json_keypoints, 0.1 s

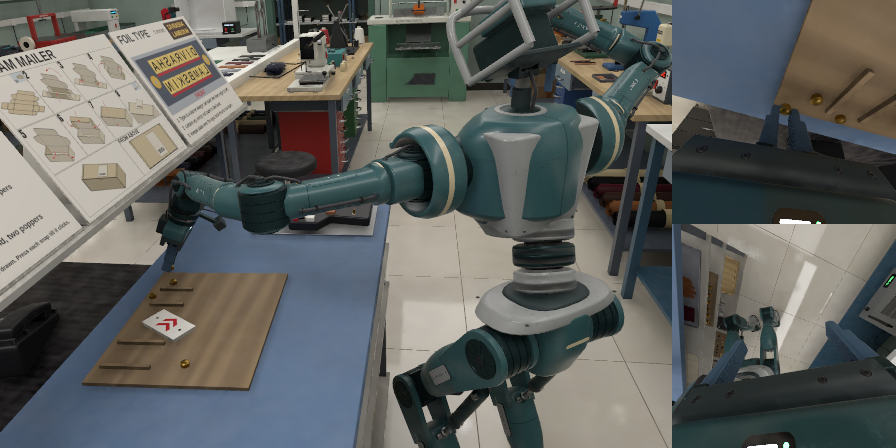R 312 -310 321, 0 0 -100, 0 -100 0, 110. L 391 686 39, 17 37 -92, -90 44 1, 14. Base. Camera -787 800 646, 82 -38 -43, -44 -90 -5
{"right": {"points": [312.0, -310.4, 441.4, 312.0, -245.1, 321.5, 311.9, -375.1, 321.2]}, "left": {"points": [371.1, 641.8, 149.1, 375.8, 693.2, 39.4, 406.3, 678.1, 39.0]}, "base": [0.0, 0.0, 0.000]}

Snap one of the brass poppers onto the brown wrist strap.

{"right": {"points": [312.0, -310.5, 441.3, 312.1, -245.2, 321.5, 312.0, -375.2, 321.2]}, "left": {"points": [379.3, 615.9, 180.4, 382.2, 663.7, 69.6, 407.3, 654.3, 69.4]}, "base": [0.0, 0.1, 0.000]}
